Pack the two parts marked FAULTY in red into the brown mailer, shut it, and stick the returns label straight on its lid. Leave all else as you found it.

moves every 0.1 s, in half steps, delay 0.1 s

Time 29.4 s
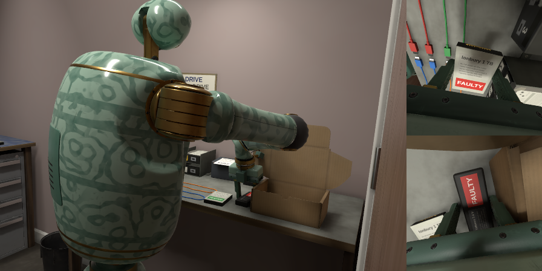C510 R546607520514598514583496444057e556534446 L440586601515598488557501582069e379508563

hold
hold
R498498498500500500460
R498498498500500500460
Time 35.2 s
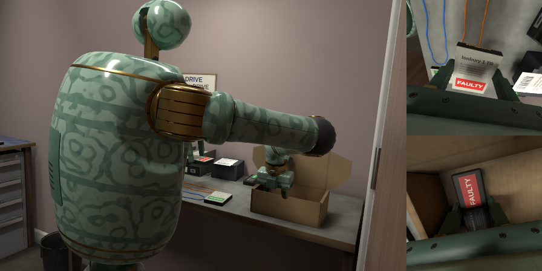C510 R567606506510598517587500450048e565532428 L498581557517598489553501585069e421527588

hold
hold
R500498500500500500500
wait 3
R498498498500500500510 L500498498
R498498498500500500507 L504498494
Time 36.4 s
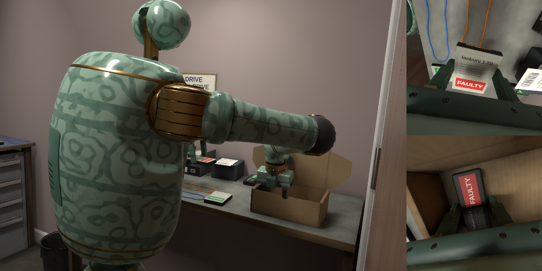C510 R567605506510598516587499450055e565532428 L502581553516598489553501585069e427529588

R502412496500506502500 L581494415500498500500
R506396490500514504500 L583492413
R516386476500532506500 L583492413
R526384460498550510500 L585492413500498498500
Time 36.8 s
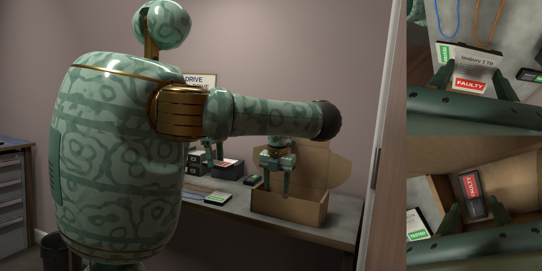C510 R568589505510598516584500446055e567521425 L519581536516598490551500586069e454534586

R542392448498566514500 L585494415
R556400442498576516500 L587494419
R570412437496582514500e502464462 L591496427
R582422437494584512500 L594498437
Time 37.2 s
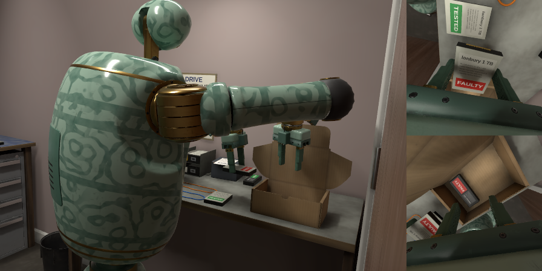C510 R576566495508599512553506415055e568509417 L537580519516598491550500586069e479535576

R588428435494584512500 L596500445
R592430435494584512500 L598502451
R588432437494580510500 L594502455
R580436441494574510500 L590504457
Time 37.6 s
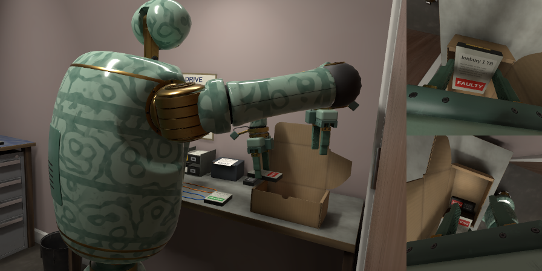C510 R593551482503600505495505400055e567502412 L557580507515598491550500586069e496534561

R562450454494558506500 L584504461
R542466470496540504500 L576506465
R522482484498520502500 L556504476
R506494494498508500500 L536504486
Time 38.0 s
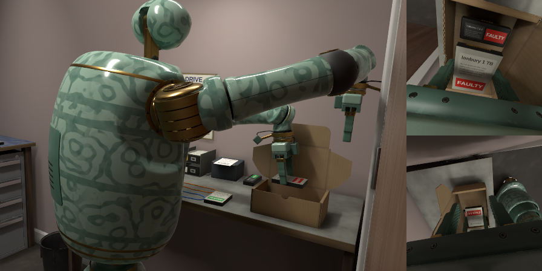C510 R607540472498600501453501412055e566496414 L575582498515598491551500586069e506534544

L518500496
hold
L500498502
R500498500
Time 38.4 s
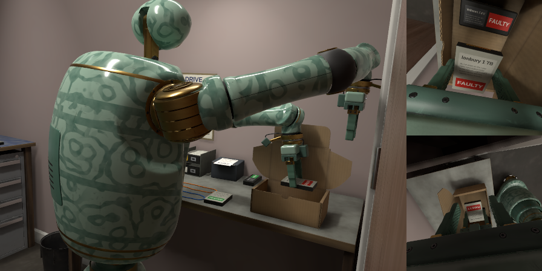C510 R608540472498600501450500413055e565496415 L580583496516598491550500586069e509534538

hold
hold
L498508498500498500500
L496522496
L496544496
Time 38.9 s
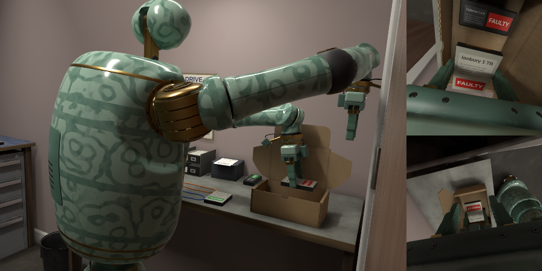C510 R608539472498600501450500413055e565496415 L580583496516598491550500587069e509535538

L498562496
L498576498
L498574498
L498560498
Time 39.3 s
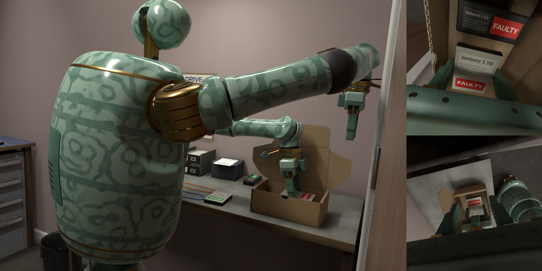C510 R608540472498600501450500413055e565496415 L579596495516598491550500587069e508541537

L500544500
L500526502
L498514500
hold
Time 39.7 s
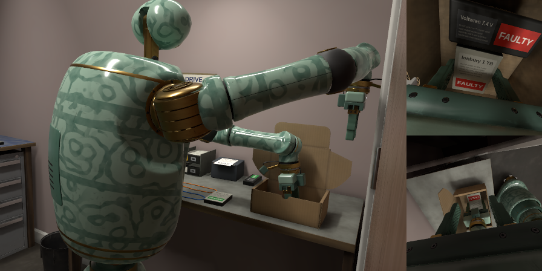C510 R608540472498600501450500413055e565496415 L579606495516598491550500587069e507547534

hold
hold
L500500500500500500510
L500500500500500500507
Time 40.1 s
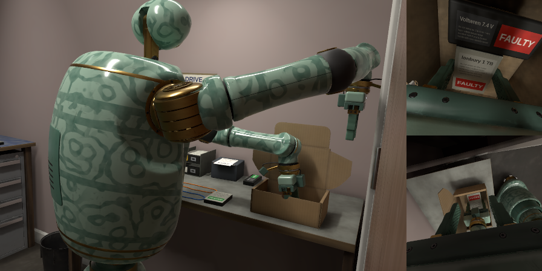C510 R608540472498600501450500413055e565496415 L579607495516598491550500587072e506547534

hold
L498494498
L498486498
L498466500
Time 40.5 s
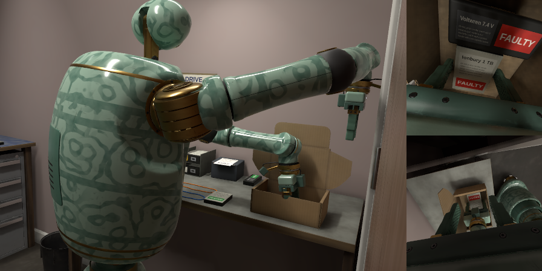C510 R608540472498600501450500413055e565496415 L579606495516598490550500587076e506547534

L496446500
L492422498502508498500
L488408498504520498500
L476402500508542496500
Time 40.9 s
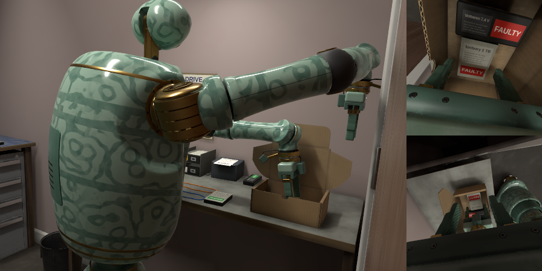C510 R608540472498600501450500413055e565496415 L578594495517598491553499585076e507542537

L464406502510562494500
L454416502514578492500
L450424502516586490500
L450436502516590490500
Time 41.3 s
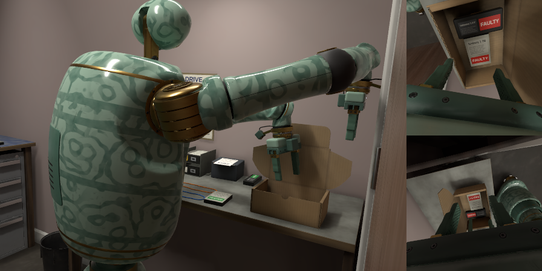C510 R608540472498600501450500413055e565496415 L570573496519598491588487545076e505533547

L452448504516592490500
L454456506518592490500
L454460508518590490500e486500524
L456464510518590490500e486504522
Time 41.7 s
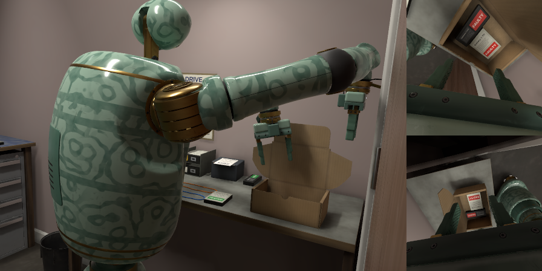C510 R608540472498600501450500413055e565496415 L561565497520597490597478488076e503531552

L460468512520590490500e486506520
L466472514520590488500
L468478516520590488500
L470480518520590488500
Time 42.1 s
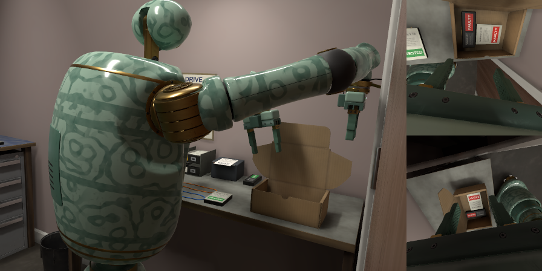C510 R608540472498600501450500413055e565496415 L554558500522597489567477430076e499532557

L472482518520588488500e486518512
L476484518520588488500e488522508
L478486516522586488500e490520504
L480486514522584488500e490512506
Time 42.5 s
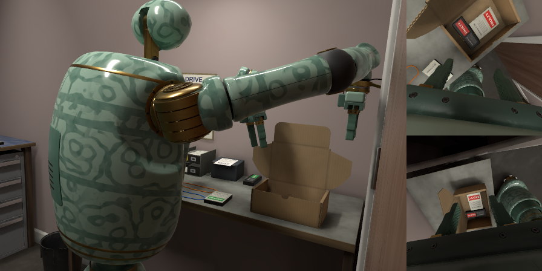C510 R608540472498600501450500413055e565496415 L548555504524596488508486401076e496536560

L482488512520578490500e490502512
L486492510514560492500e492498512
L490494508510540496500e494496510
L496494504506518498500e496496504
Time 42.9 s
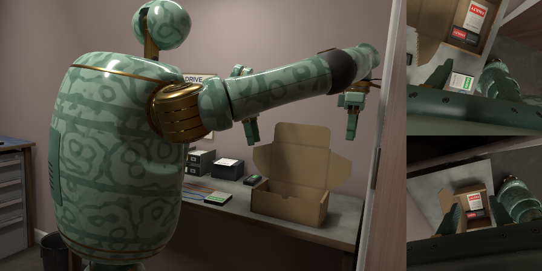C510 R608540472498600501450500413055e565496415 L545553506525596487459498409076e494538562

L498496500502506498500
hold
hold
hold
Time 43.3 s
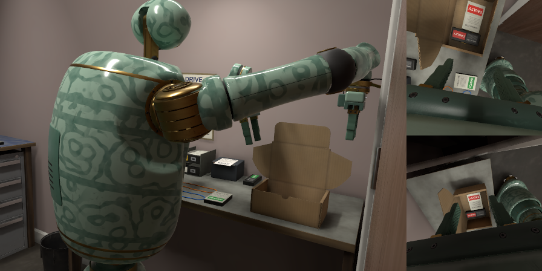C510 R608539472498600501450500413055e565496415 L545552506525596488454500411076e494537562

B502503499
B506508498
B510514497
B514519496
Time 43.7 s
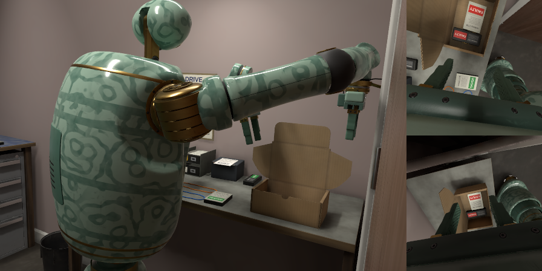C510 R608539473498600501450500413055e566496416 L545552508525596488454501411076e494537564

B517523494
B520525494
B521526494
B521527493
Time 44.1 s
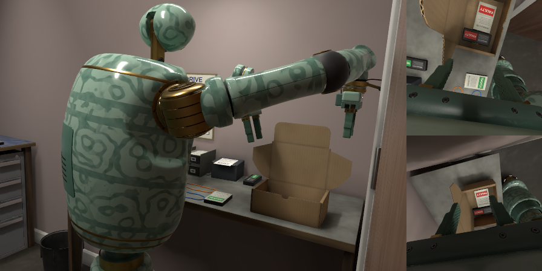C510 R611539483498600501449500414055e567496426 L549552519525596487452500412076e498537574

B519526493
B517523495
B514519496
B511515497
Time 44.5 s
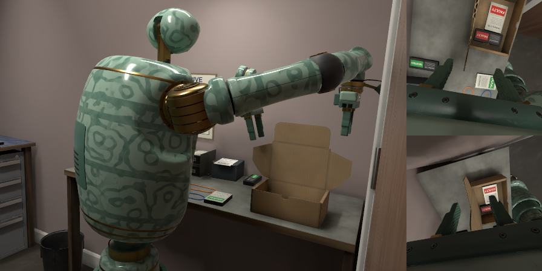C510 R614539493498600501447500415055e569496437 L552552530524596487451500413076e503537586

B507509498
hold
hold
hold
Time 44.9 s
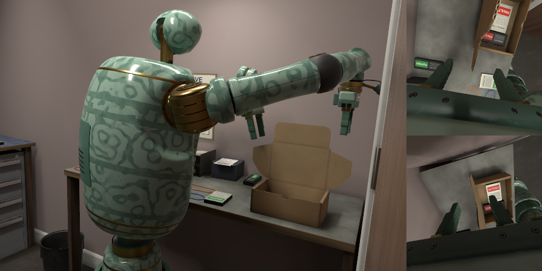C510 R615540496498600501447500415055e570496441 L553552533524596486451500413076e505537591

hold
hold
hold
hold
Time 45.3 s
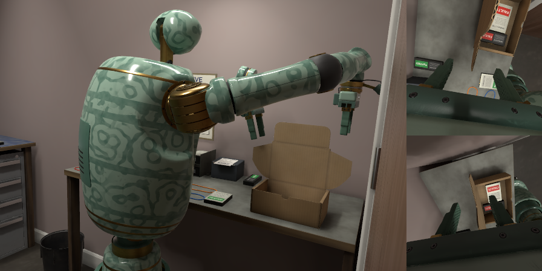C510 R615540496498600501447500415055e570496441 L553552533524596487451500413076e505537591

R500516500502498504480 L500504498500500500460
R502534500504498508500 L502510496500500500460
R506558500508496512500 L504518494500500500469
R508570500510496514500 L506522492
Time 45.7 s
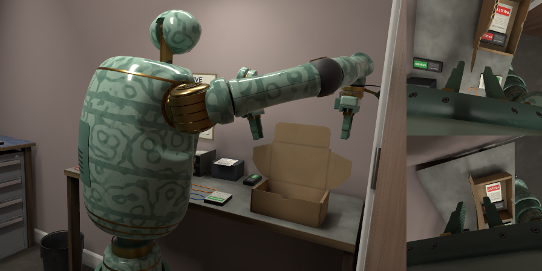C510 R615544496495600503448499415035e571498441 L554554533524596487451500413033e505538590

R506572500510496514500 L506526492
R502564502508496512500 L506530494
R496552504 L508534494
R494544504 L508536494
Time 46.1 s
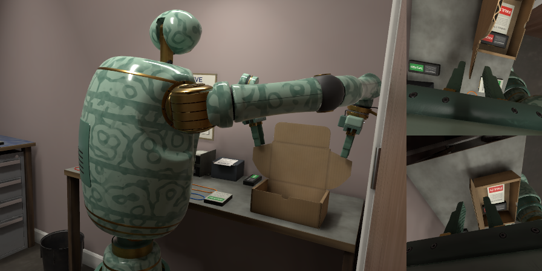C510 R616559496485598509450500413035e573508441 L555560531524596486450500413033e504543588

R494532502 L506530496
R494524502 L504522496
hold
R498502500
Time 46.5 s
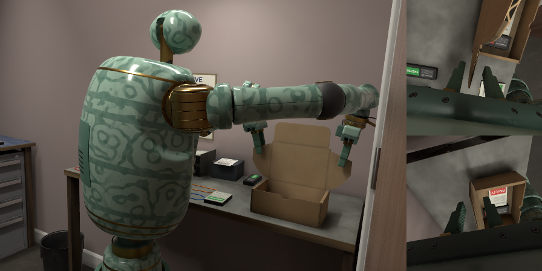C510 R615566497485599509451500413035e573512440 L557566530524596486450500413033e504549586

hold
hold
R500500498500500500466 L500500500500500500466
hold
hold
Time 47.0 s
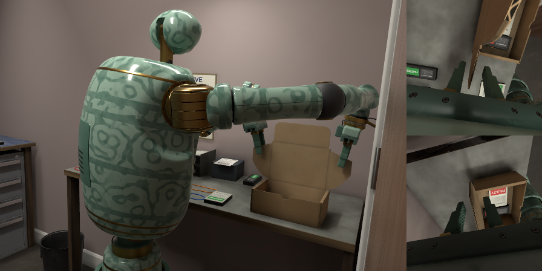C510 R615566497485599509450500413029e573512440 L557566530524596487450500413019e504550585

R498498500
hold
hold
R496498498500508500500 L498498496500492500500
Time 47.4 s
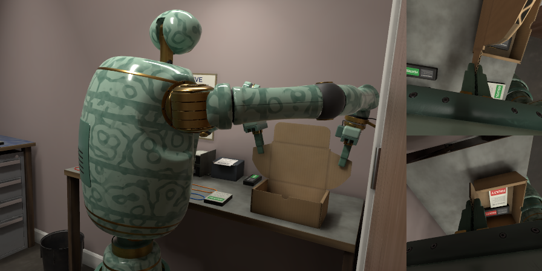C510 R616566497485599509451500413002e573512440 L557566530524596487451500413002e504550585

R494498494500520500500 L496500494500480500500e504496498
R492498490500536500500 L496500488500466500500
R488498488500552502500 L494498484500450500500
R482498486500566502500 L496498480498436500500
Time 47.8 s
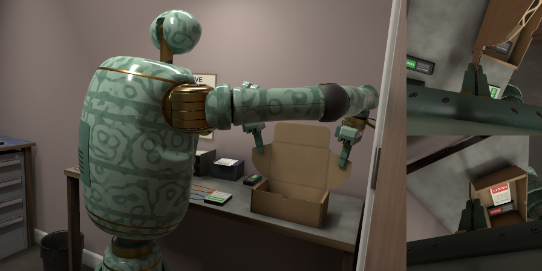C510 R615566495487599512435501424002e574513436 L556566529526596491467501406002e504548585

R478498486500574502500 L498500476498426500500e528444490
R476498488500578502500 L502498474500422500500e534438480
R474498492500580502500 L504498474500420500500e536432470
R474498496500578500500 L508500476498422500500
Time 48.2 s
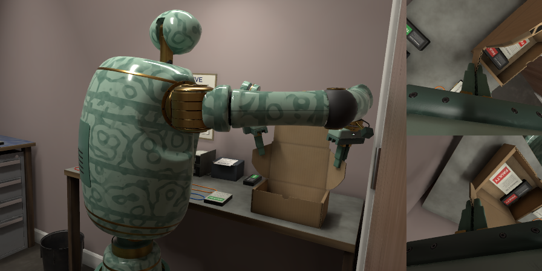C510 R611566493495598517405500468002e574516425 L556566524527596506520501402002e510537584

R474498498500574500500e498518476 L510500478498426500500
R478498500500568502500 L510500480498432500500
R480498502500562502500 L512500482498438500500
R486498502500548500500 L510500486498452500500
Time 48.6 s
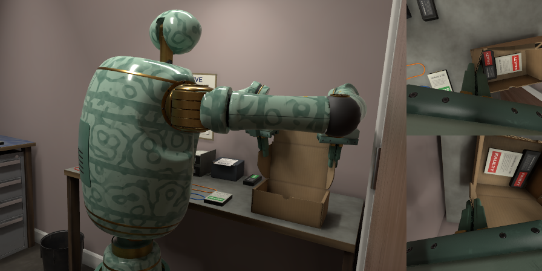C510 R606566492504598517402500520002e573519419 L558566520521596519566500425002e516523576

R492498502500528500500 L504500492498472500500
R500498500500502500500 L498500498498500500500
R508498498500474500500 L492500504500526500500
R514498496500452500500 L490500510500548500500e486542530
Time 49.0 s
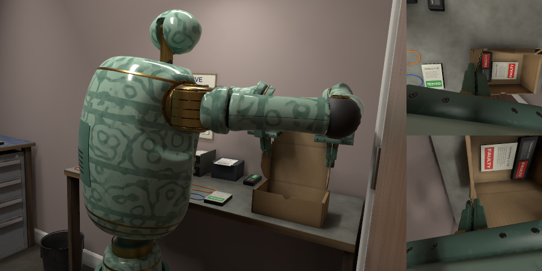C510 R605566493506598516405500532002e573520418 L559566519519596521575500434002e518518573

R520498498500436500500 L488500516500564500500e478558538
R520498500500436500500 L488500518500566500500e474560538
R516498502500442500500 L490500518500558500500e476552532
R510498500502460500500 L494500512500540500500e484536520
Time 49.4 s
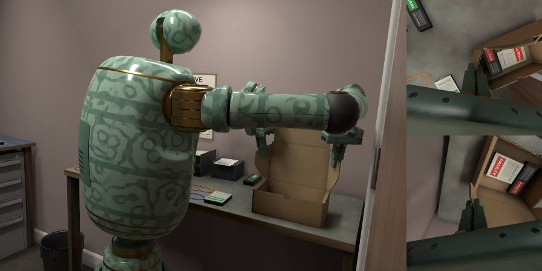C510 R609566492498599517401500489002e573517421 L556566522526596511539500408002e514529579

R504498500502480500500 L496500506e492516508
R500498500
hold
L498500500500500500500
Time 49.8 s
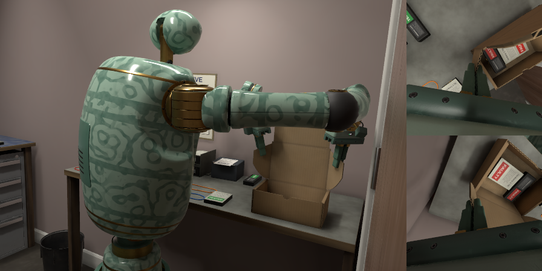C510 R610566492496599517403500475002e573517423 L556566523527596508528500404002e512533582

R498496500500500500540 L498498500500500500540
R500492500500500500540 L498494500500500500540
R502480498500498500540 L494482498500500500536
R504464494500494500521 L488464494
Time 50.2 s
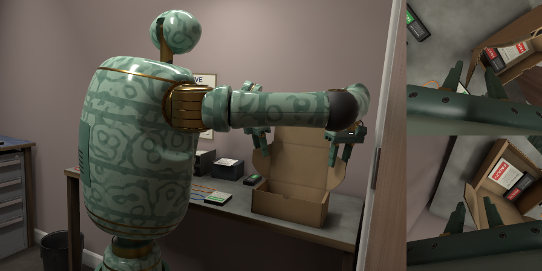C510 R610565492496599517403500475042e573516423 L556565523527596508527500404055e512533582

R510458496500480498500 L486458496500510502500
R518464502498464498500 L486464508500530504500
R526478510496446498500 L490478524500550506500
R534490518494430496500 L494492536500568506500e474552526
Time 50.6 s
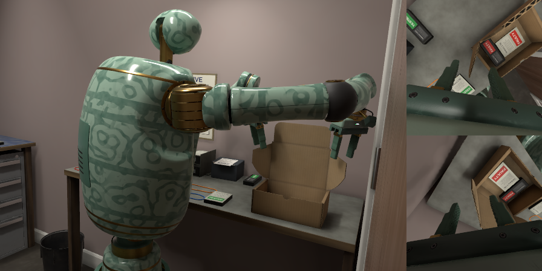C510 R613557492493599515410500457056e573511426 L553558524526596504513501401056e512527584

R536498518494424494500 L494500542502576506500e470554526
R536502518494424494500 L494504542502576506500e470540526
R530512514496440494500 L496516534502560506500
R520534512498466496500 L498536524502534504500
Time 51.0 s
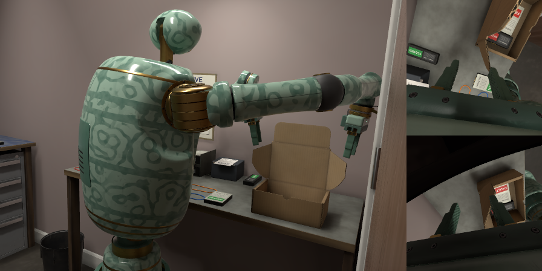C510 R621557496490599507444500417056e573507442 L552558532521598492462500408056e506536590

R508546504500486498500 L500544508500514502500
R496540500500496500500 L502538494498502498500
R480524494502500506500 L506526480498500496500
R464510490506500510500 L510512466498500494500
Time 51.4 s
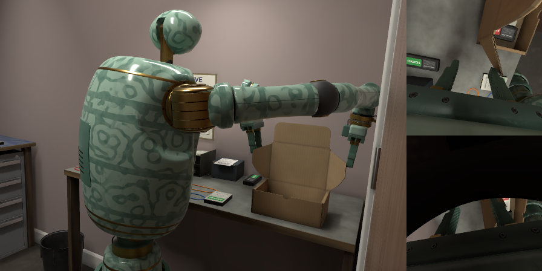C510 R621565497490599505453500412056e572511447 L553566534519598489452500412056e502546590

R454504490510500516500 L518502458498500494500
R450502494512500522500 L524498456496498492500
R448502502512500526500 L530500460494500486500e512534456
R448502512512500526500 L538500464490500480500e504552452
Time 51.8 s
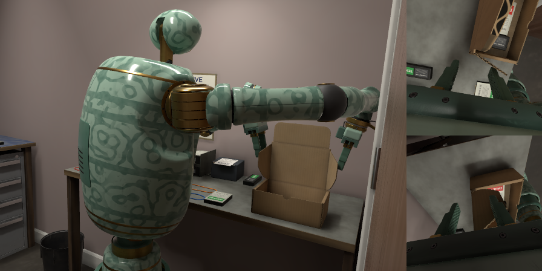C510 R612567495478597512453500412056e574513438 L557567525524596487453500412056e505549583

R452500518512500522500 L538500472488500480500e498554454
R460500520510500518500 L534500480490498482500e494546460
R474500514506500512500 L524500488494498488500
R486500508 L512500494498500494500
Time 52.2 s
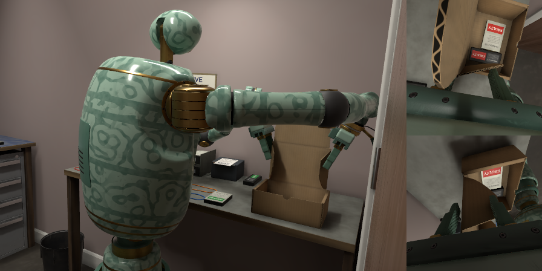C510 R604567499464591519453500412056e574516436 L564567520536591481453500412056e505559574

hold
hold
hold
R506498512500500500460 L506500512500500498460
R510498522500500500460 L510500522500500498460
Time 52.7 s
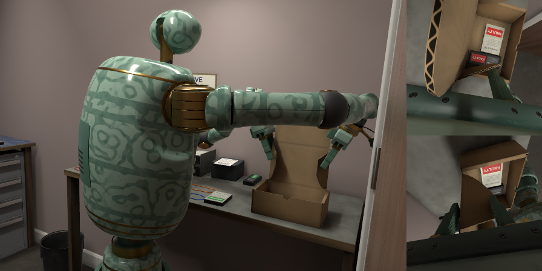C510 R603567499463591520453500412056e574517436 L565567520537591480452500412056e505560573

R508500520500500500460 L508500520500498500460
R502500508500500500483 L502498508500498500490
L500498500500500500493
L500498500500500500493
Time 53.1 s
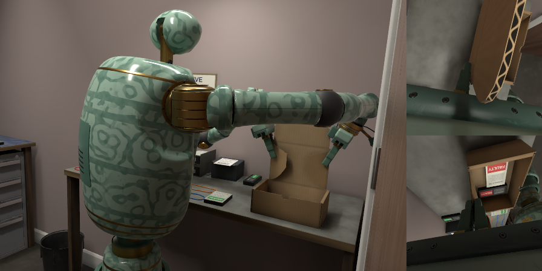C510 R604567503463591520453500411004e574517441 L567567523537591480453500412006e505561574

hold
L498498498
hold
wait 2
L486488500502500502540
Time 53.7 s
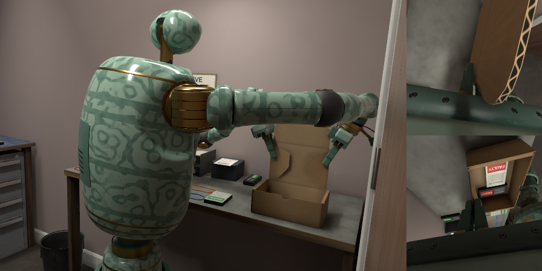C510 R604567503462591519454500411004e574517441 L567567523537591480453500412006e505561574

L472478504502500504540
L462466510502500504540
L460460516502502506511
L480450532502500506500
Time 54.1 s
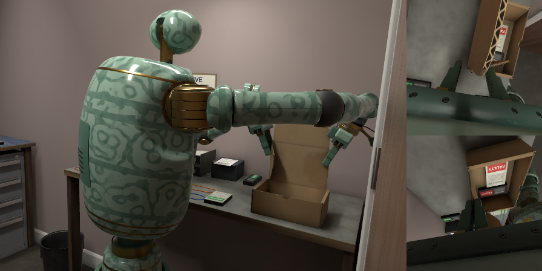C510 R604567503462591520454500411004e574517441 L562564524536592481453500412048e505556578

L504442550502500504500
L526436556e508450522
L540436548
L560440514e532444482
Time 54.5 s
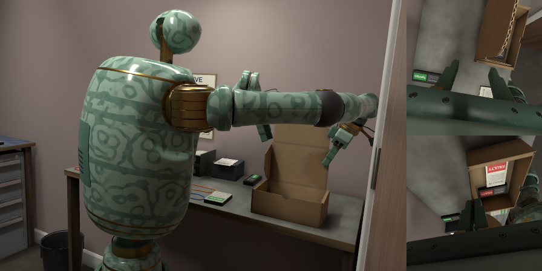C510 R604567503462591520454500411004e574517441 L562552533533593482452500412056e506544586

L576444483e544436460
L580460461e548454436
L572478451
L550494448498500498500
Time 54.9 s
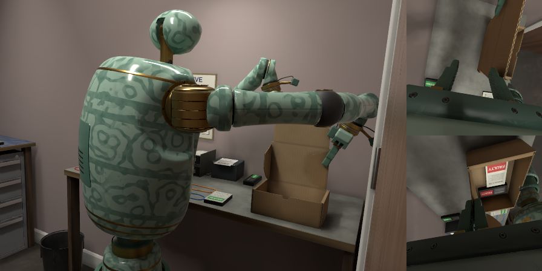C510 R604567503462591520454500411004e574517441 L577541532532593482452500412056e514533578

L526502448498500500500
L502508450496500500500
L488516452494500500500
L482528456492500502500
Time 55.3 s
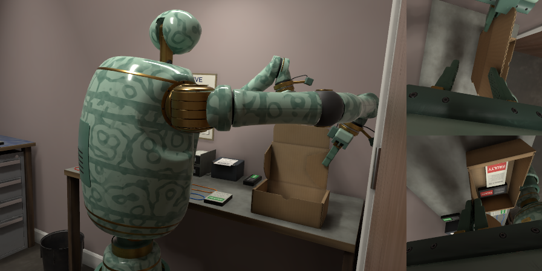C510 R604567502463591520454500411004e574517441 L583541522531593481452498412055e519531568

L484536460492498504500
L486546464492498504500
R500500504500504500500 L486550468492498502500
L488554474492500502500
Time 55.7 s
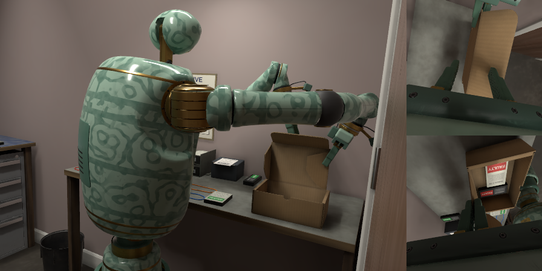C510 R604567502463591520454500411004e574517441 L580547514529593476452492413056e518537566

L490552480494500504500e488548488
L492544488496500504500e490542488
L496536494496500502500e490532494
L498522498e494518498
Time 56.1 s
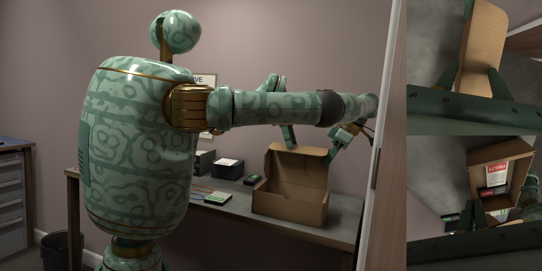C510 R604567502463591520454501411004e574517441 L578557510527592472453487413056e516547564

hold
hold
hold
R502494492498502498532
R504488482498502496500
